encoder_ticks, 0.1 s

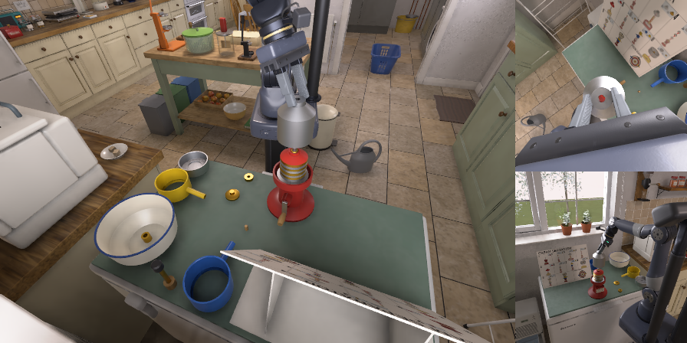R joints 1 11 84 22 72 120, 486 73 392, 25 36 -90, 82 -57 0, 37. Torso joints 580. Base. Camera 991 58 645, -71 -12 -69, -12 99 -5
2060,2168,3001,2301,2867,3409,37,580,0,0,2048

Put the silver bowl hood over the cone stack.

2056,2167,3013,2303,2856,3408,0,580,0,0,2048
